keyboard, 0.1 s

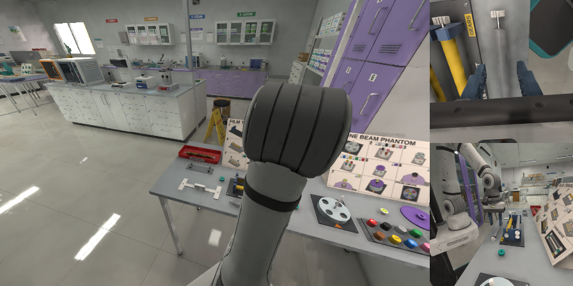R 215 568 391, 0 100 1, -28 1 -96, 43. Base. Camera 638, 0 55 83, 100 0 0

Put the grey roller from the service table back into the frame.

> a1 f13 x11
